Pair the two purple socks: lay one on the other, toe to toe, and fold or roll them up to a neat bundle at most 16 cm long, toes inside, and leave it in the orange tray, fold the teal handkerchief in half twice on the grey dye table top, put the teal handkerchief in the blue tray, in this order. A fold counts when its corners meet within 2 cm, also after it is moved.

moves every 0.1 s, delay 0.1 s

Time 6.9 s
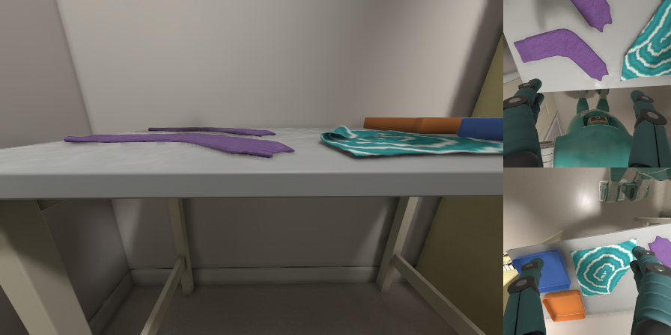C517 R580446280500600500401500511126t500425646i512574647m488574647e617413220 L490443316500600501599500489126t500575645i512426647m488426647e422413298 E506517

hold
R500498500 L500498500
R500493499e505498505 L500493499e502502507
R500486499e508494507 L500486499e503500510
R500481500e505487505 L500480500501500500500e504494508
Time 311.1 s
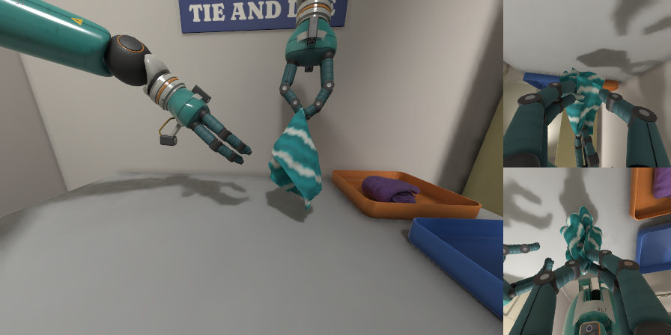C517 R526498334495598479597500477000t500493645i512506646m488505647e577453291 L496515332577564504494502600034t500526645i512475646m488475647e392461287 E506517

hold
R500500500500500500500
hold
hold
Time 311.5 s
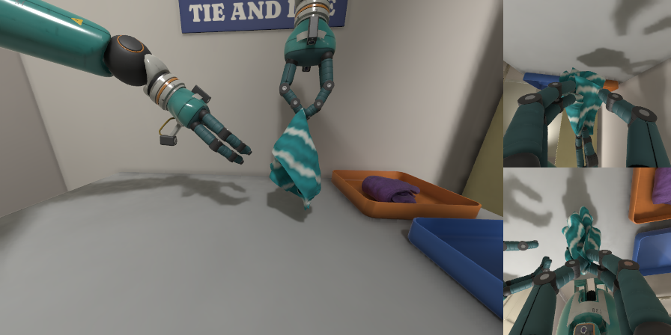C517 R526498334496598480598500481000t500493645i512506646m488505647e577453291 L496515332577564504494502600034t500526645i512475646m488475647e392461287 E506517

hold
hold
hold
hold
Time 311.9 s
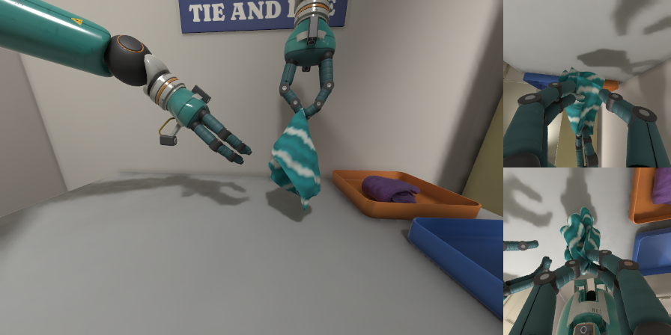C517 R526498334496598480598500481000t500493645i512506646m488505647e577453291 L496515332577564504494502600034t500526645i512475646m488475647e392461287 E506517

hold
hold
hold
hold
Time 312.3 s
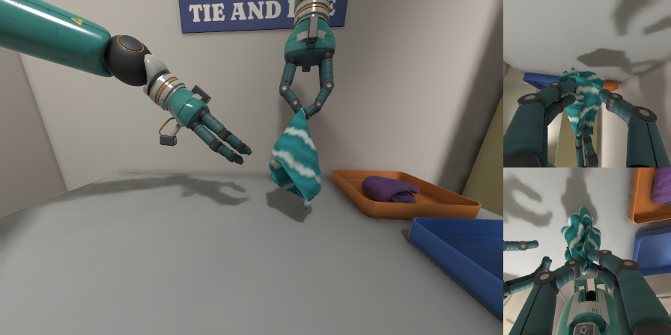C517 R526498334496598480598500480000t500493645i512506646m488505647e577453291 L496515332577564504494502600034t500526645i512475646m488475647e392461287 E506517

hold
R500500500500497500500
R500500500501493500500
R500500500501487500500e497492499
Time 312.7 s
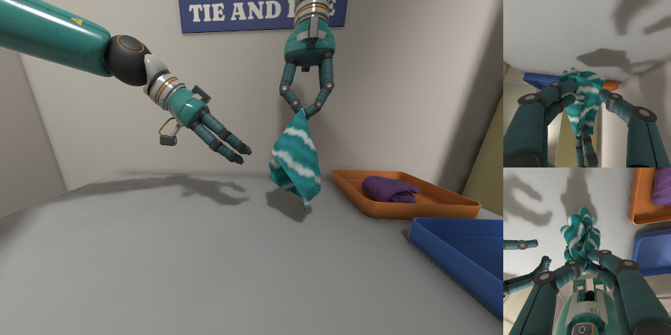C517 R526498334497598480599500484000t500493645i512506646m488505647e577453291 L496515332577564504494502600034t500526645i512475646m488475647e392461287 E506517

R500500499502482500500e497488499
R499499499502479500500
R500500499502478500500
R500499500502478501500
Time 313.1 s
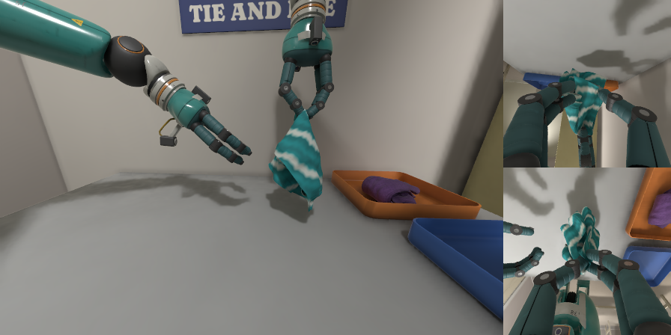C517 R526498334502598482599500511000t500493645i512506646m488505647e576450290 L496516332577564504494502600034t500526645i512475646m488475647e392461287 E506517

R500499500502479501500
R500500500502479500500
R500500500502480500500
R499500499502485500500
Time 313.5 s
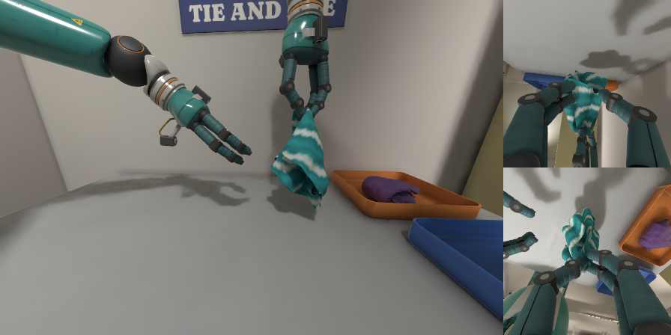C517 R526498334506599486591500542000t500493645i512506646m488505647e576450290 L496516332577564504494502600034t500526645i512475646m488475647e392461287 E506517

R500500500501491500500
R500500500500496500500
hold
hold
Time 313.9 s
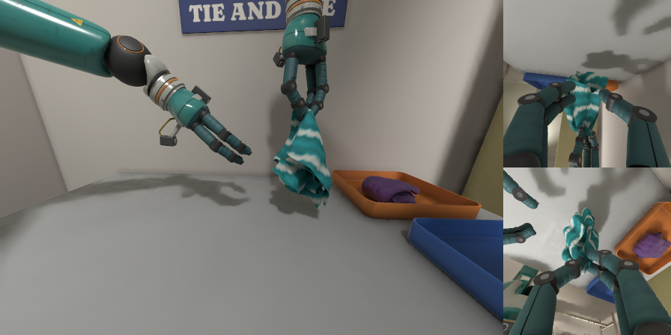C517 R526498334508599488585500553000t500493645i512506646m488505647e576450290 L496516332577564504494502600034t500526645i512475646m488475647e392461287 E506517

hold
hold
hold
hold
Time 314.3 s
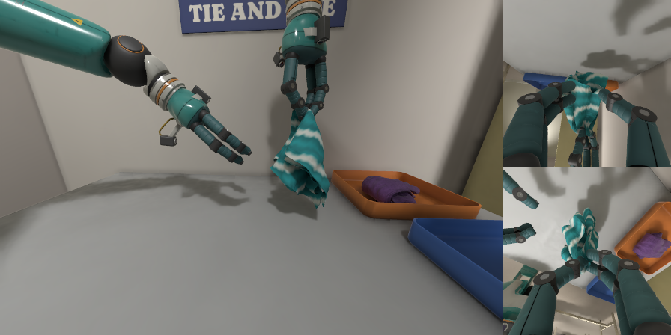C517 R526498334508599488585500553000t500493645i512506646m488505647e576450290 L496516332577564504494502600034t500526645i512475646m488475647e392461287 E506517

L503498498
L507497495t500496499i500503499m500503499
L513494491t500498500i500502500m500502500
L517491488500499500500t500495499i500504499m500504499
L519490487t500500501i500500501m500500501
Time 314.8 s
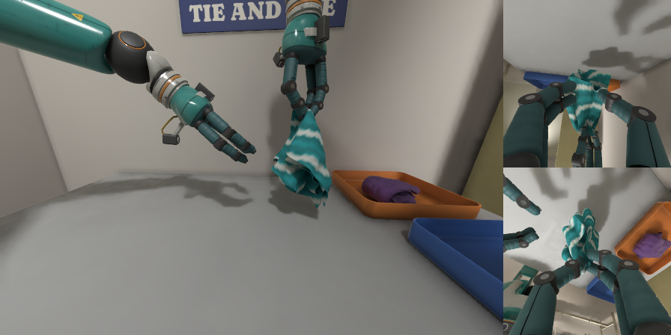C517 R526498334508599488585500553000t500493645i512506646m488505647e576450290 L499514330577564504494502600030t500524645i512477646m488477646e393459288 E506517

L519490487e511485505
L520490487
L520492488t500501500
L518497492
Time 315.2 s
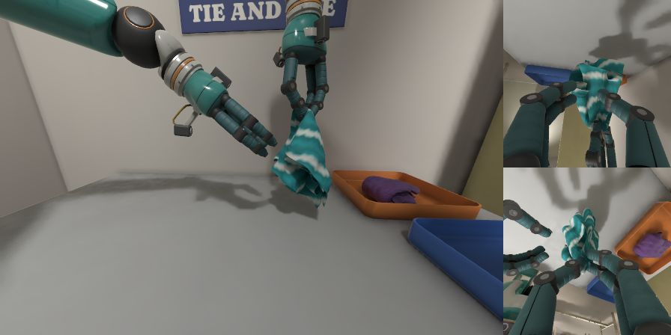C517 R526498334508599488585500553000t500493645i512506646m488505647e576450290 L507510324577564504493502600030t500524646i512477647m488477647e397453290 E506517

L517501496
L515504499
L514505499
L512505498
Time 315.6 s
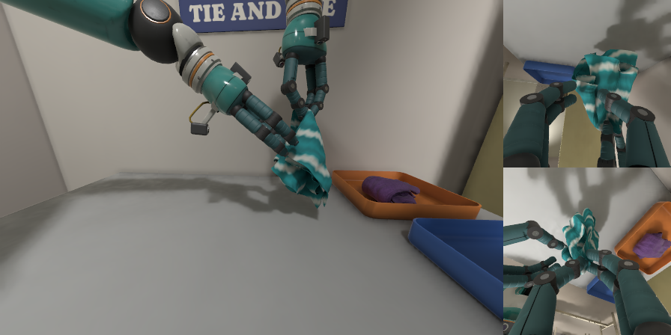C517 R526498334508599488585500553000t500493645i512506646m488505647e576450290 L515510322576564504493502600030t500524646i512477647m488477647e403451293 E506517

L511505497
L509504496
L508503495
L506502496
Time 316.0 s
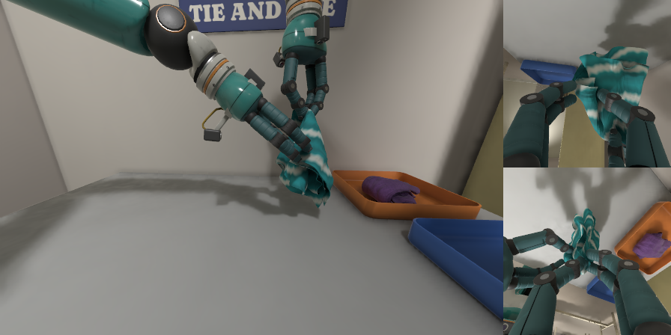C517 R526498334508599488585500553000t500493645i512506646m488505647e576450290 L520512321576564504493502600030t500524646i512477647m488477647e407450295 E506517

L503502497
L501501499
hold
L500500500
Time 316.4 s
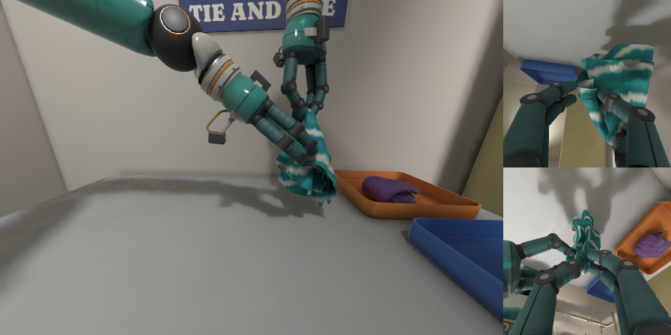C517 R526498334508599488585500553000t500493645i512506646m488505647e576450290 L522513319576564504493502600030t500524646i512477647m488477647e409450296 E506517

hold
hold
hold
hold
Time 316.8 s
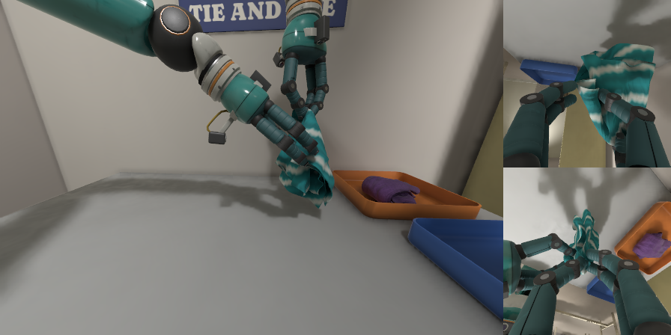C517 R526498334508599488585500553000t500493645i512506646m488505647e576450290 L522513319576564504493502600030t500524646i512477647m488477647e409450296 E506517

hold
hold
hold
hold
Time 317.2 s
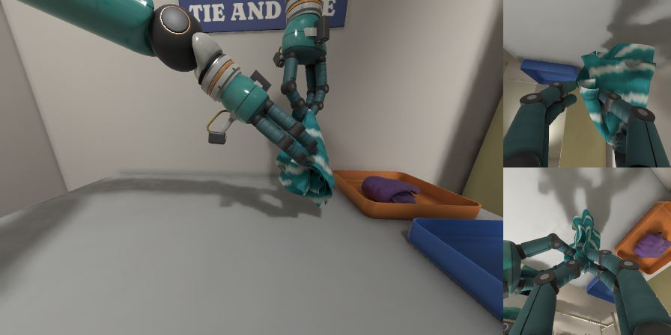C517 R526498334508599488585500553000t500493645i512506646m488505647e576450290 L522513319576564504493502600030t500524646i512477647m488477647e409450296 E506517

hold
hold
hold
L501499500
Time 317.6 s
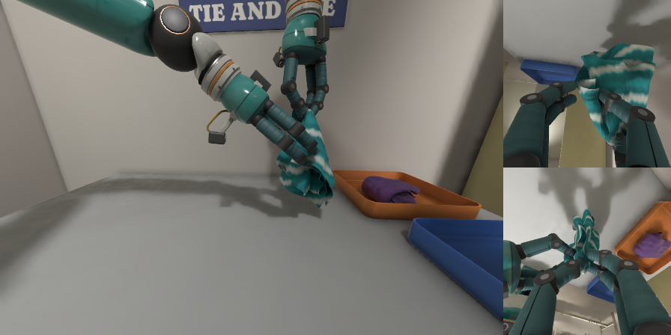C517 R526498334508599488585500553000t500493645i512506646m488505647e576450290 L522513319576564504493502600030t500524646i512477647m488477647e409450296 E506517

L502498501t500496500i500505500m500505500
L503497502t500495500m500506500
L503496502t500495500i500506500m500506500
L502496502t500495500i500506500m500506500
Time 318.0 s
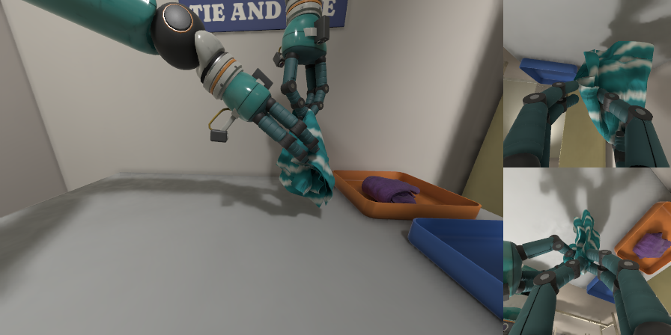C517 R526498334508599488585500553000t500493645i512506646m488505647e576450290 L522512320576564504493502600022t500520646i512481647m488481647e410449296 E506517

Lt500495500i500506500m500506500
L501500501t500495500i500506500m500506500
Lt500495500i500506500m500506500
Lt500495500i500506500m500506500
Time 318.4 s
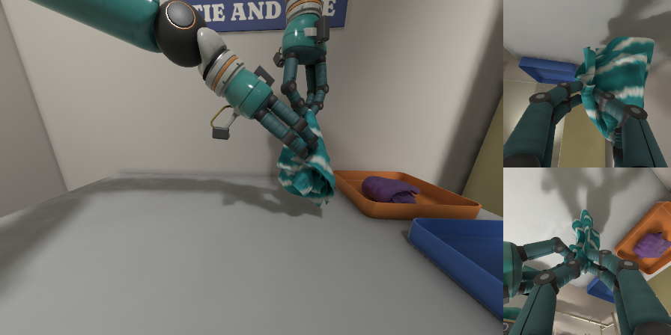C517 R526498334508599488585500553000t500493645i512506646m488505647e576450290 L523511320577564504493502600010t500514646i512487647m488488647e410449296 E506517

L500500500t500495500i500506500m500507500
Lt500495500i500506499m500507499
Lt500494500i500507499m500507499
L500500501t500495499i500507499m500507499
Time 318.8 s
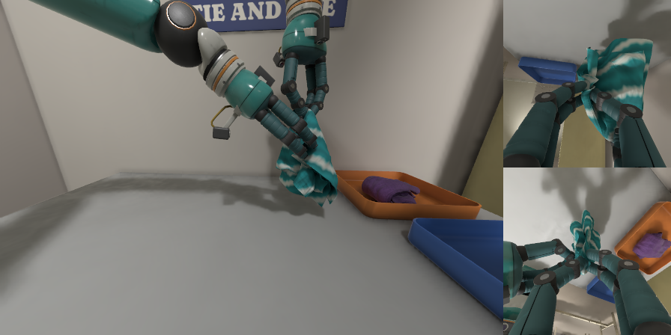C517 R526498334508599488585500553000t500493645i512506646m488505647e576450290 L523511320576564504493502600001t500511647i512492647m488493648e410449297 E506517

Lt500498499i500507499
Lt500492497i500506498m500507497
Lt500485493i500510495m500511494
Lt500479490i500514493m500515492
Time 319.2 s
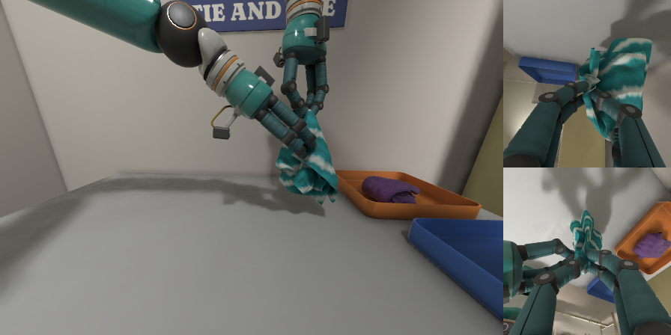C517 R526498334508599488585500553000t500493645i512506646m488505647e576450290 L523511321576564504493502600000t500511647i512494648m488495648e410450297 E506517

Lt500479490m500516492
Li500514493
hold
hold
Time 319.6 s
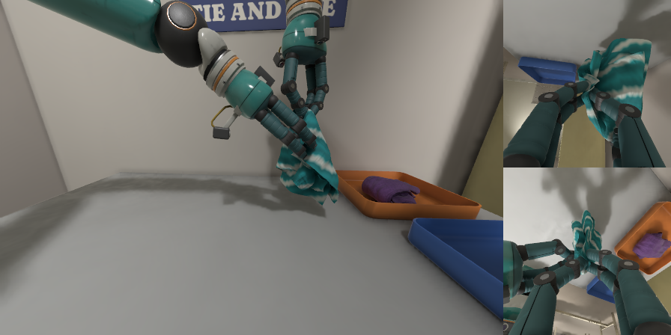C517 R526498334508599488585500553000t500493645i512506646m488505647e576450290 L523511321576564504493502600000t500510647i512495648m488495648e410450297 E506517

hold
hold
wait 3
R500500500500504500500 L499500500500500501500
R500501499500508500500 L497499501500500502500
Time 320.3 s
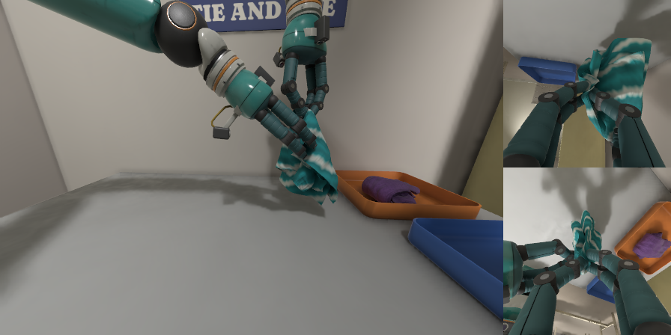C517 R526498334508599488585500553000t500493645i512506646m488505647e576450290 L523511321576564504493502600000t500510647i512495648m488495648e410450297 E506517

R501502499500515500500 L495497501500500504500
R501502498499521500500 L494496502500500505500
R501503498499524500500 L493496502500501506500
R501503498499525501500 L492497503500501506500
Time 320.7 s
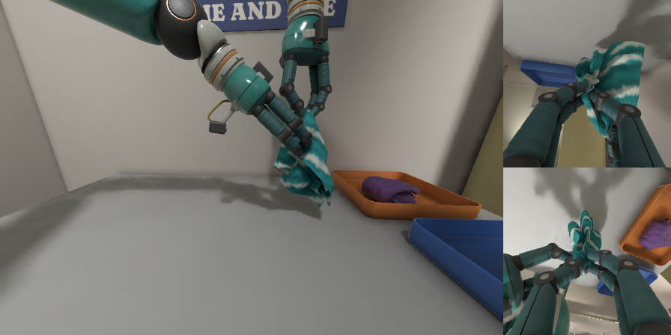C517 R526499333505599486594500533000t500493645i512506646m488505647e577451290 L521510321573568504493501600000t500510647i512495648m488495648e411447296 E506517

R501503498499525501500e508499498 L492496503500500506500
R501503498499526500500 L492496503500500507500
R501503498499526500500 L492496502500500507500
R501503498499526500500 L492496502500500506500
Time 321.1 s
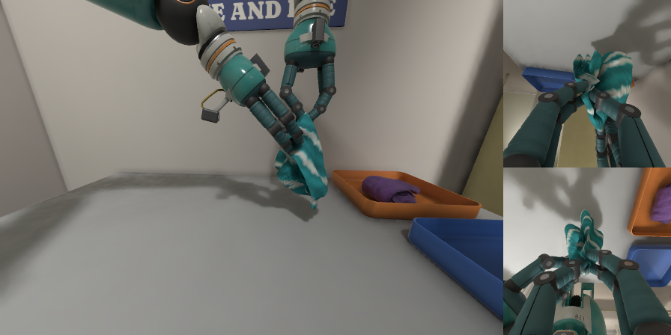C517 R526500332499599484600500495000t500493645i512506646m488505647e580451289 L517509322566575503494501600000t500510647i512495648m488495648e411444295 E506517

R500503498499526500500 L492497502500500506500
R501503498500526500500 L492497503500500507500
R501503498500526500500 L492496503500500507500
R501503497499526500500 L493496502500500507500
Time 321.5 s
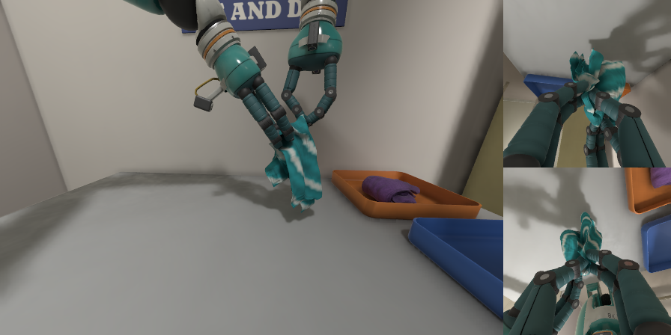C517 R526501332493599485590500457000t500493645i512506646m488505647e584451288 L514507323559581503494500600000t500510647i512495648m488495648e412440294 E506517

R501502497499526501500 L494497502499500509500
R501503497500526500500 L495496503499500510500
R501503497500525500500 L496496503499500511500
R500503496500525500500 L497496503499500512500e520487501
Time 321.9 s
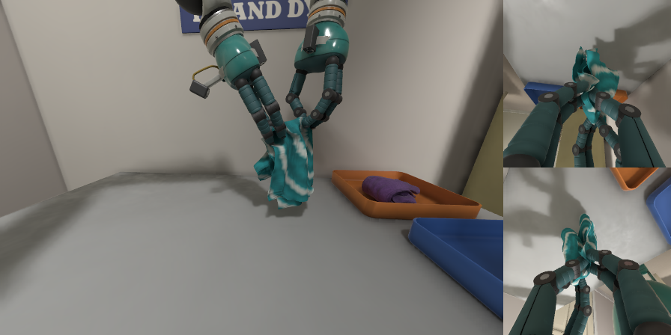C517 R527503330488599489567500426000t500493645i512506646m488505647e589451286 L511506324548588503494500600000t500510646i512495648m488495648e415436294 E506517

R501503496500526500500 L497497503499500513500e522487501
R501503496500526500500 L497496503500500513500
R501503497500525500500e507493495 L497497503500500512500
R500502497500523499500 L497497503499500511500
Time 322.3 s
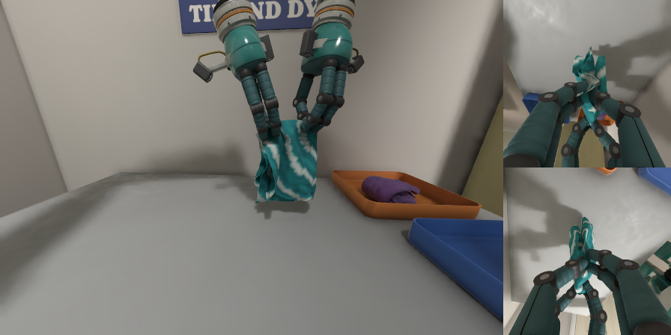C517 R527504329485599494534500406000t500493645i512506646m488505647e593450284 L509505326530595502494500600000t500510646i512495648m488495648e424431295 E506517

R500501497500517500500 L498498502499500509500
R500502498500511500500 L499499501500500506500
R500501499500506500500
R500500500
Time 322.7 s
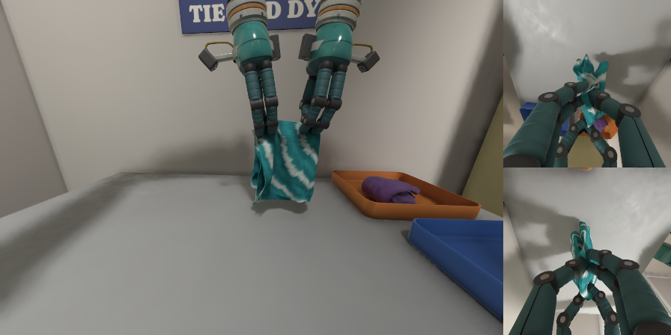C517 R527505328485599499508500400000t500493645i512506646m488505647e595448283 L507504326518598501494500600000t500510646i512495648m488495648e431429295 E506517

hold
hold
hold
hold
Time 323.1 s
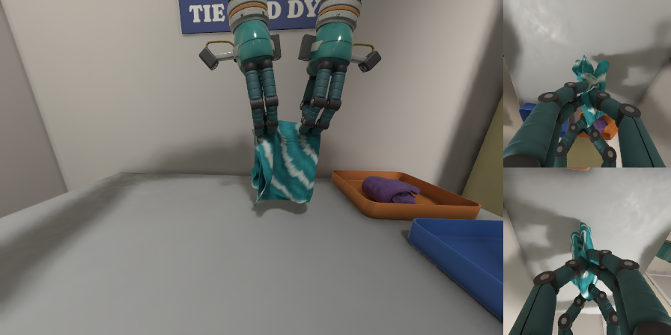C517 R527505328484599499506500400000t500493645i512506646m488505647e595448282 L507504326517598501493500600000t500510646i512495648m488495648e431429295 E506517

hold
hold
hold
hold
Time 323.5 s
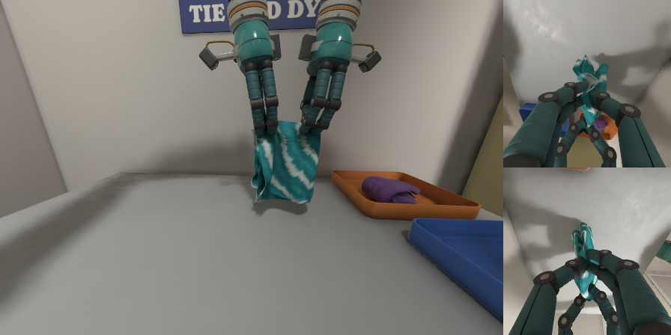C517 R527505328484599499507500400000t500493645i512506646m488505647e595448282 L507504326517598501493500600000t500510646i512495648m488495648e431429295 E506517

hold
hold
hold
hold
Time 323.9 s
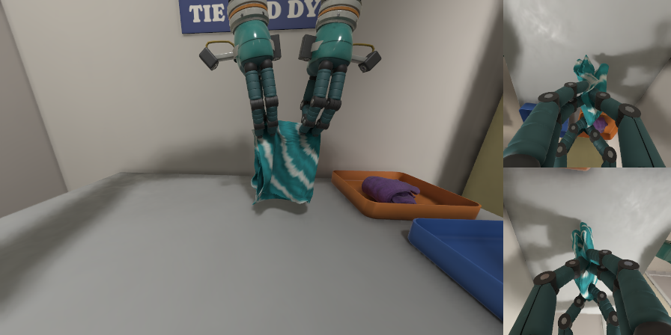C517 R527505328484599499507500400000t500493645i512506646m488505647e595448282 L507504326517598501493500600000t500510646i512495648m488495648e431429295 E506517

hold
R500501504 L500501504500500501500
R501502508 L499502509500500502500
R502504514 L499505514499500504500
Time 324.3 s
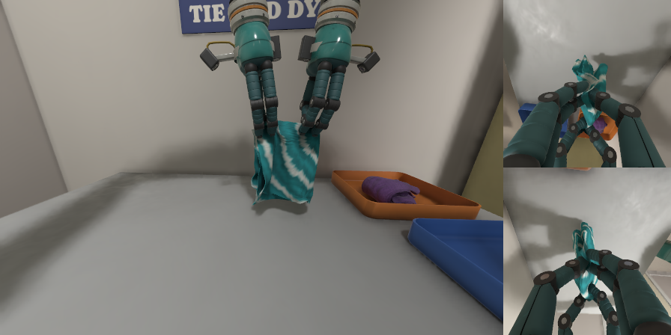C517 R527506329484599499507500400000t500493645i512506646m488505647e595448283 L507504328516599501493500600000t500510646i512495648m488495648e431429295 E506517

R502506517 L500508516500500504500
R502510514 L499512513500500503500
R501513508 L499514508500500502500
R500514501 L499514501501500501500
